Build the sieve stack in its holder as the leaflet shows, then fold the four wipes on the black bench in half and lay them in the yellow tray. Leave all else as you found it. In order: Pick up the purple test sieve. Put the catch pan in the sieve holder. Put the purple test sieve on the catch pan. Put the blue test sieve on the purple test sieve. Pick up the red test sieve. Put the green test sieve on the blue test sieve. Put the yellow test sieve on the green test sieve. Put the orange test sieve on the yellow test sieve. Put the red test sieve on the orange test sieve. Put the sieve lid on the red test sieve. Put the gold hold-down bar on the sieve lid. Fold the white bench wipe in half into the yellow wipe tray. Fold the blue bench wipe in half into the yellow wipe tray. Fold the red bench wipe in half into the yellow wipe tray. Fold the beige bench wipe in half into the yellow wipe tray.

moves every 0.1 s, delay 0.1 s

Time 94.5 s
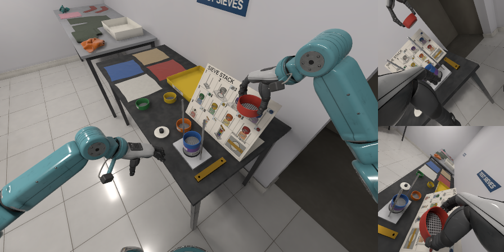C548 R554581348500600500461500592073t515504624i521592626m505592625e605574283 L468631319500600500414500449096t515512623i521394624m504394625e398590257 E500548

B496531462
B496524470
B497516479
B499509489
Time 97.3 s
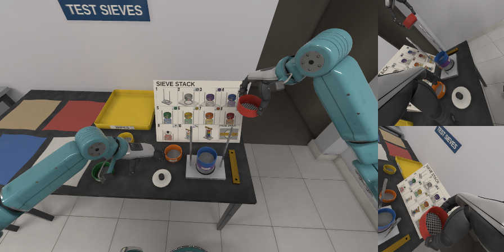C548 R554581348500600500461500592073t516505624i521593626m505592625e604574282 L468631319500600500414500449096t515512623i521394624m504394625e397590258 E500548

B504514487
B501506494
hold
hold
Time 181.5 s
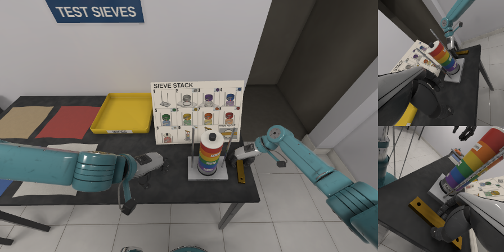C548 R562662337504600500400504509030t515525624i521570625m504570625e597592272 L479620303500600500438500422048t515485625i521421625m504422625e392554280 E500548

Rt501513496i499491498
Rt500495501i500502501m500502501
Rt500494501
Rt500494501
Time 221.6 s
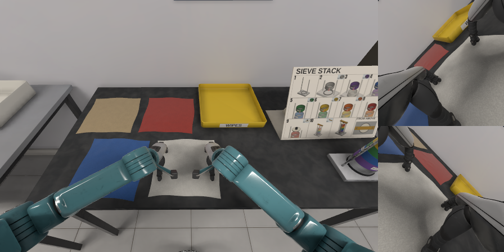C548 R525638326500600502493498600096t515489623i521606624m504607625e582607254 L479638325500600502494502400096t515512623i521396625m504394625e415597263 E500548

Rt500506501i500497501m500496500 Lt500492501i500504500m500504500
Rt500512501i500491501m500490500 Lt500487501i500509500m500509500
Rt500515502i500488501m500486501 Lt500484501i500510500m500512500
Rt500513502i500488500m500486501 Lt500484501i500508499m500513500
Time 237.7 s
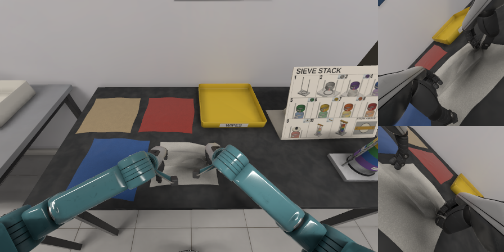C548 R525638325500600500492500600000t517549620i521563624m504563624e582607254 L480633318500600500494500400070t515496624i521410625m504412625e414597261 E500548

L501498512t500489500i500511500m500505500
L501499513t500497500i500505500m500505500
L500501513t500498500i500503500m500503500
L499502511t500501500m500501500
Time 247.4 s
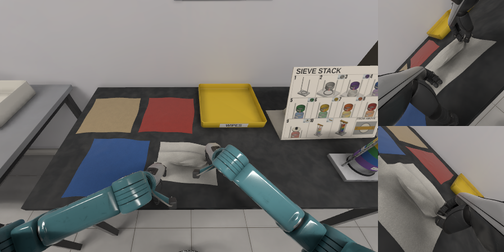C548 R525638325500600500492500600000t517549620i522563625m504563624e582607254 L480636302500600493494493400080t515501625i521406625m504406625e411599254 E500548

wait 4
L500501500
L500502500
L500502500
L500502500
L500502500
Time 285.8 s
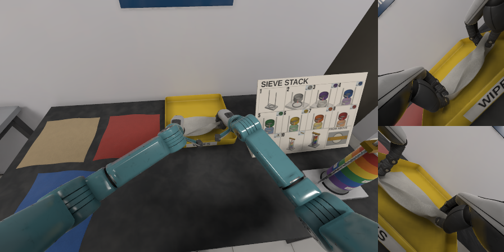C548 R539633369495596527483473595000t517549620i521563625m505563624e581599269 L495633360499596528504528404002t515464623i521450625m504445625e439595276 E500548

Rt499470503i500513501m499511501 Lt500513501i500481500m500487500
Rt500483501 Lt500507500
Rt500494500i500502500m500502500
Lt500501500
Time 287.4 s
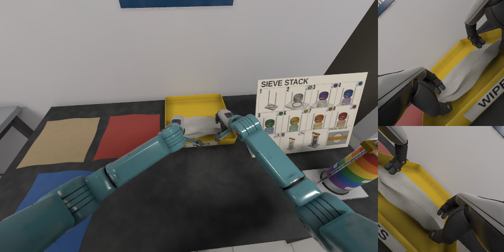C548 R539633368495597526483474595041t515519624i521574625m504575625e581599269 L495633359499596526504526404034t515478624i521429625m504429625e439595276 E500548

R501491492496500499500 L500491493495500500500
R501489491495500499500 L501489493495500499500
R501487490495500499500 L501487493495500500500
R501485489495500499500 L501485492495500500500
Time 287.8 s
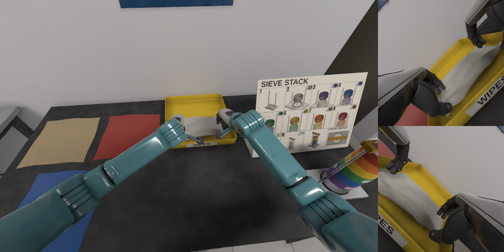C548 R540630365497598520483479596041t515519624i521574625m504575625e583598270 L495630357499598520504520402034t515478624i521429625m504429625e439594277 E500548

R501484488495500500500 L501483491495500500500
R500482487496500500500 L500482490
R499482486 L499482488498500500500
R499482485498500499500 L497482487498500500500
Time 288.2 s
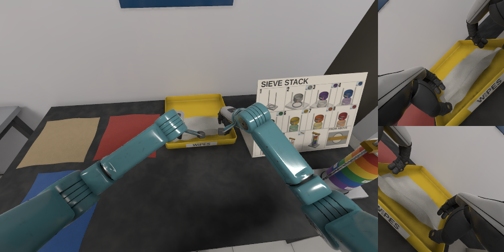C548 R540623360497599514483486598041t515519624i521574625m504575625e584597270 L496623353499599514504514401034t515478624i521429625m504429625e439593278 E500548

R498483485 L497483487498500500500e495497503
R497485485498500500500 L497486488498500500500e495497503
R497488485498500500500 L498489488
R497490486 L498490487499500500500
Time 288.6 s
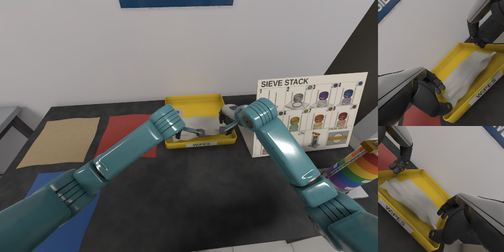C548 R540615352498599511483489598041t515519624i521574625m504575625e586597269 L494615346500599511504511401034t515478624i521429625m504429625e436592279 E500548

R498491487499500500500 L498492487
R498493488 L497494489499500500500
R498495489499500499500 L498495490
R498496490499500499500 L498496491499500500500
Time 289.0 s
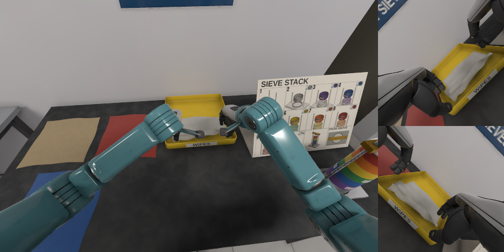C548 R539611347498599510483490598041t515519624i521574625m504575625e586598268 L494611342500599510504510401034t515478624i521429625m504429625e435593278 E500548

R498497492499500500500 L498497493
L499498496
hold
hold
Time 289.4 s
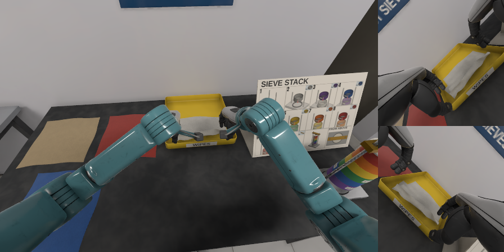C548 R538610343498600509483491598041t515519624i521574625m504575625e586598268 L493610338500600509504509401034t515478624i521429625m504429625e434593277 E500548

L499500506501498502500t500501500i500499500m500498500
L498500512504497503500t500507500i500493500m500493500
L497501515506497503500t500512500i500488500m500487500
L496501516506497503500t500516500i500484500m500484500
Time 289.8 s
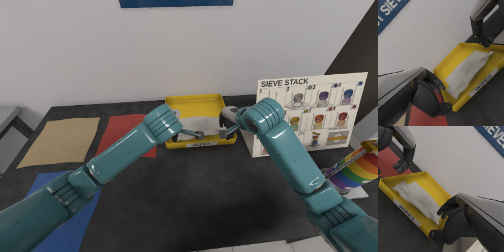C548 R538610343498600509483491598041t515519624i521574625m504575625e586598268 L492610341498599512506512401038t515480624i522427626m504427625e435592278 E500548

L496501519507496503500t500517500i500483500m500483500
L495502522509495504500
L494503524510495505500
L494504526511494505500e504495505
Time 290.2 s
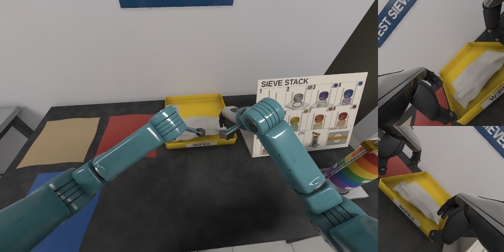C548 R538610343498600509483491598041t515519624i521574625m504575625e586598268 L490610349491597522511523403076t515498625i522407626m504407625e436591279 E500548

L494505527512494505500
L493506528512494505500
L493509527510495505500
L493511526508496504500
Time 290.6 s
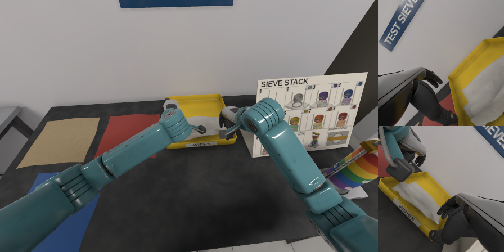C548 R538610343498600509483491598041t515519624i521574625m504575625e586598268 L487612361481591536517539410080t515501625i522406626m504405625e439590282 E500548

L493517524505498502500
L493521522
L495523515
L497521509
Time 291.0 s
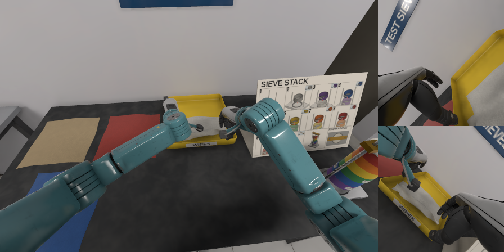C548 R538610343498600509483491598041t515519624i521574625m504575625e586598268 L484619372476588542519547413080t515501625i522406626m504405625e443589283 E500548

L499520504
L499517502
L499510501
L500503500
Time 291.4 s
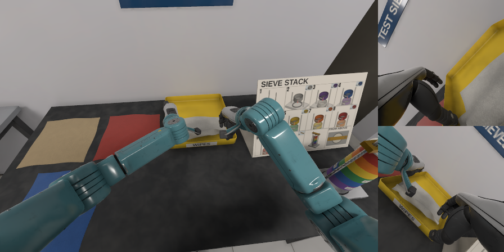C548 R538610343498600509483491598041t515519624i521574625m504575625e586598268 L483628375476588542519547414080t515501625i522406626m504405625e446589282 E500548

hold
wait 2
L501503499
L502505499
L502504499
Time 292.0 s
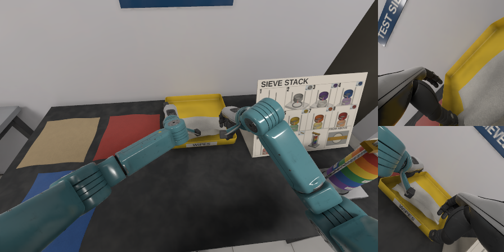C548 R538610343498600509483491598041t515519624i521574625m504575625e586598268 L483629375477588542519547414080t515501625i522406626m504405625e446590282 E500548

L501503499
L500503499
L500503500
L500502500
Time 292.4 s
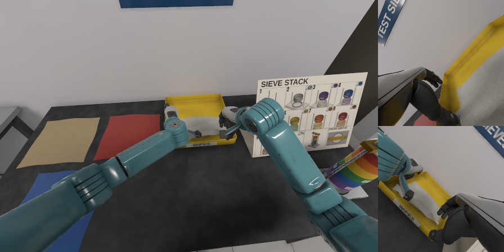C548 R538610343498600509483491598041t515519624i521574625m504575625e586598268 L483630374477588542519547414080t515501625i522406626m504405625e447590282 E500548

L500502500
L500502500
L500502500
hold
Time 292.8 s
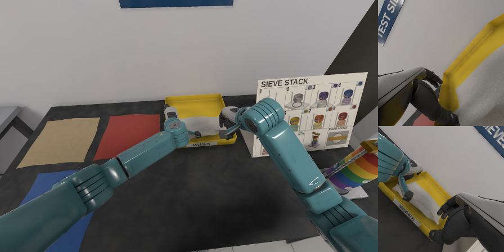C548 R538610343498600509483491598041t515519624i521574625m504575625e586598268 L483631374476588542519547414080t515501625i522406626m504405625e447590282 E500548

hold
L500502502
L500502505
L499502507t501501500
L499502508t502500500
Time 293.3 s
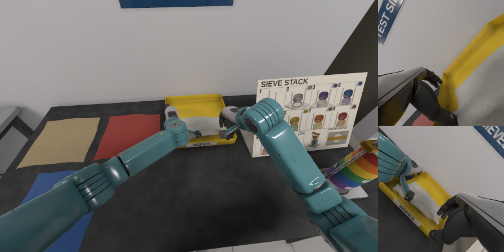C548 R538610343498600509483491598041t515519624i521574625m504575625e586598268 L484631376477588542518546413080t514501624i522406626m504405625e448590282 E500548

L499502509
L499502509t503500500
L499501508
L499502508t503500500
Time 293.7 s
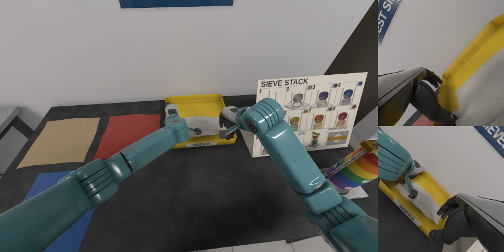C548 R538610343498600509483491598041t515519624i521574625m504575625e586598268 L483631379477588542518546413080t514501624i522406626m504405625e450588284 E500548

L499502508
L498502508
L499502507
hold
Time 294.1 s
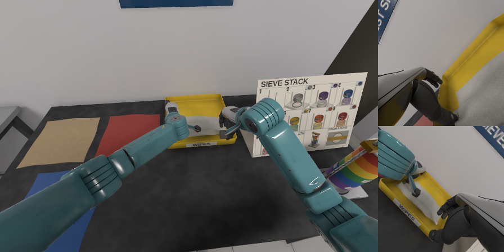C548 R538610343498600509483491598041t515519624i521574625m504575625e586598268 L483631382477588542518546413080t515501624i522406626m504405625e452586285 E500548

hold
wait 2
L497502503
L496502506t503499500
L495502507
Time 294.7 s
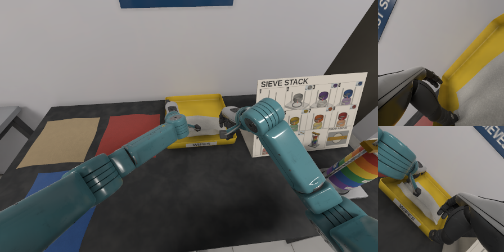C548 R538610343498600509483491598041t515519624i521574625m504575625e586598268 L483631383477588542518546413080t516501624i522406626m504405625e453585286 E500548

L495502507
R500500500 L496501507t501500501
L498502507t500500501
L498502507t499500501
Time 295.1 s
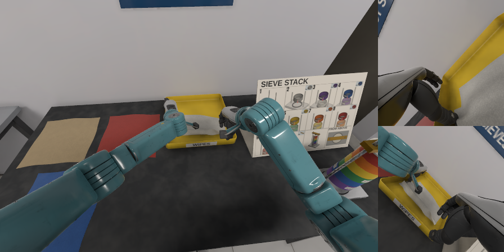C548 R538610343498600509483491598041t515519624i521574625m504575625e586598268 L482631386477588542519546413080t517500625i522406626m504405625e454583287 E500548

L498502507
L498502507
L498502507
Lt501499499
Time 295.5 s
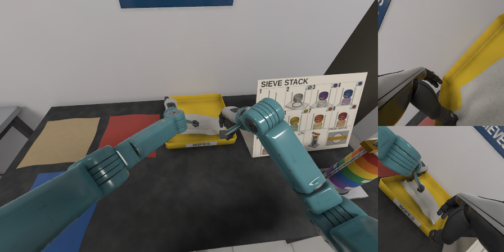C548 R538610343498600509483491598041t515519624i521574625m504575625e586598268 L482631389477588542518546413080t515501625i522406626m504405625e457581288 E500548

hold
L499502501
hold
Lt500501500
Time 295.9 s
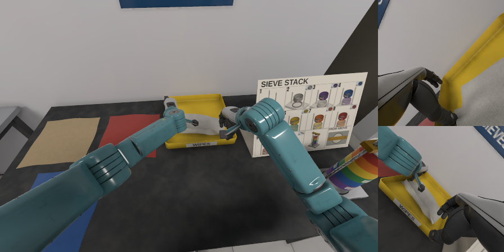C548 R538610343498600509483491598041t515519624i521574625m504575625e586598268 L481631389477588542519546413079t515500624i522406626m504405625e458580289 E500548

L499500500
L499494499
L500486496e484502502
L501480493500501499500e477502502
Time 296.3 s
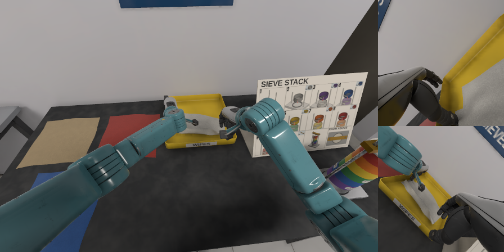C548 R538610343498600509483491598041t515519624i521574625m504575625e586598268 L481630389477588542519546413080t515501624i522406626m504405625e457580288 E500548

L501479489498502498500
L503478482495503497500
L505476474494504496500
L507477468493505496500
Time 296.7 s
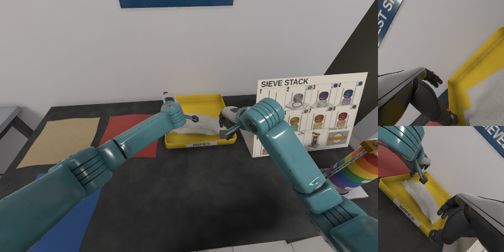C548 R538610343498600509483491598041t515519624i521574625m504575625e586598268 L483620382481590539517542411080t515501624i522406626m504405625e447582288 E500548

L508481463492506495500
L510486461491506495500e481506493
L510489461491505496500e486504495
L511492463491504497500
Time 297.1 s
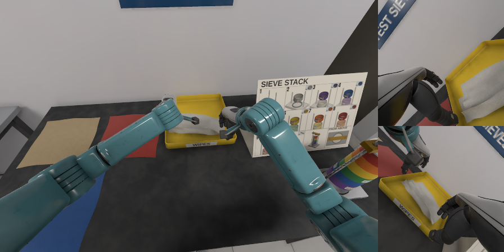C548 R538610343498600509483491598041t515519624i521574625m504575625e586598268 L487613366491595530512531406080t515501624i522406626m504405625e437586285 E500548

L511494465492504497500
L510496469493504497500
L508498473493503498500e502509493
Re503498501 L508499478494502498500e503507494
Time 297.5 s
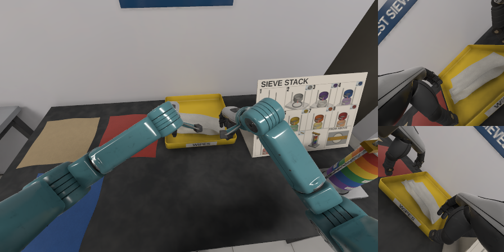C548 R538610343498600509483491598041t515519624i521574625m504575625e586598268 L491610351497598520507520402080t515501624i522406626m504405625e434588282 E500548

L507500481496502498500e502505495
L504499488497502499500
hold
L501500500500500500500
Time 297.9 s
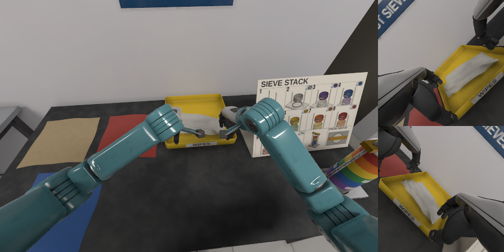C548 R538610343498600509483491598041t515519624i521574625m504575625e587598268 L493610344499599515504515401080t515501624i522406626m504405625e434591280 E500548

hold
L500500500
hold
hold
R501500504499501500500t500501500m500499500 L502500505499501500500t500493500i500504500m500505500
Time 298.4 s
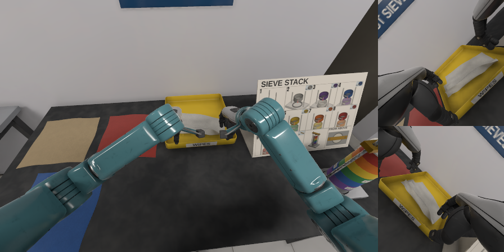C548 R538610343498600509483491598041t515519624i521574625m504575625e587598268 L494610344499599515504515401080t515501624i522406626m504405625e434591280 E500548

R502501508498502500500t500509499i500495499m500497499 L505500509498503500500t500488500i500510500m500511500
R502502510498503500500t500503500i500498500m500498500 L506501512497504500500t500487500i500511500m500512500
R501502511498504500500t500506499i500496499m500498499 L506501513497504500500t500488500i500511500m500512500
R501503512498504500500t501515497i500490498m500494499 L506502514497504501500t500489500i500511500m500512500
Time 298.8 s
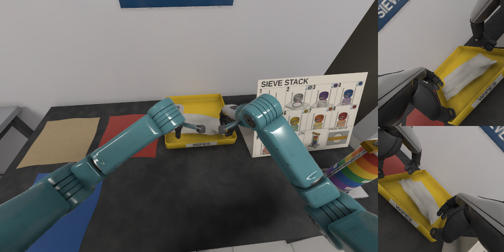C548 R539610346499600506486494599033t515524624i521571625m504572625e586597270 L496610348499599511500511401058t515489624i522416626m504416625e436589281 E500548

R502505513497504500500t500501500i500499500m500499500 L507503515497505501500t500499500i500504500m500503500
R503506515497505499500t500507499i500495500m500497500 L507504516496506500500t500497500i500503500m500501500
R502508515497506499500t499491502i500506502m500502501 L507506517496507500500t500501500i500503500m500502500
R501509515496506500500i500504501 L507507518496508500500t500497500i500505500m500505500
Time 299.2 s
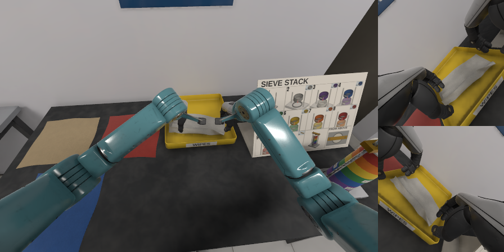C548 R539612352500600502493498600022t516531623i521566625m504569625e582595274 L498612355499600506492506400045t515483624i521423626m504423625e439586285 E500548

R502512515496507500500 L506509518495508500500t500496500
R501513514496507500500 L505511517495508500500t500498500m499500500
R500514512496507500500e495492510 L504512516495508500500t500494499i499505499m500501499
R500515511497505500500e501491509 L502513514496507500500t499500500i500501500m500501500
